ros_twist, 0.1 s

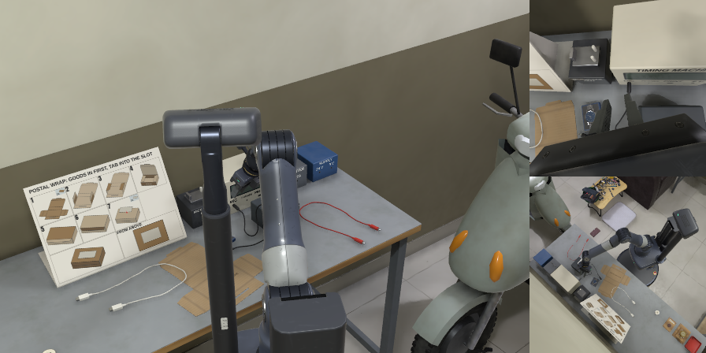R 676 69 129, 36 35 -86, 69 -72 0, 26. Base. Camera -1000 165 1241, 84 -9 -53, -12 -99 -2

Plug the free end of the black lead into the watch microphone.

twist: {linear: {x: -0.173, y: 0.067, z: 0.018}, angular: {x: -0.11, y: 0.07, z: 1.18}}
gripper: {position: 0.026}
cmd_vel: {linear: {x: 0.000, y: 0.000}, angular: {z: 0.00}}
